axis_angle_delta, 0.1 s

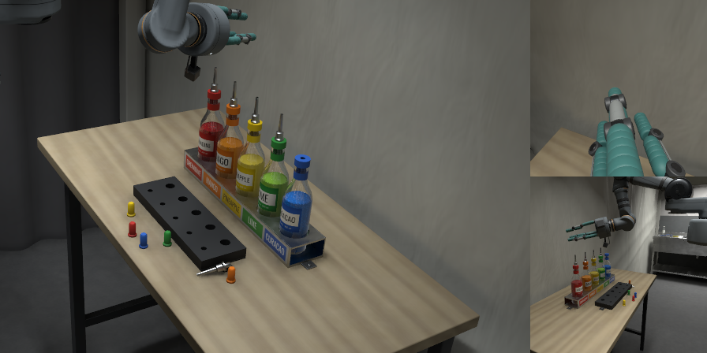R 700 96 355, 84 47 -25, 52 -61 60, 38. Camera -137 -1221 883, 51 71 -49, 84 -54 9

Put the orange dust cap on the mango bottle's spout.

position: -0.6 -1.3 0.0; rotation: -0.04 0.92 -0.40 15.1
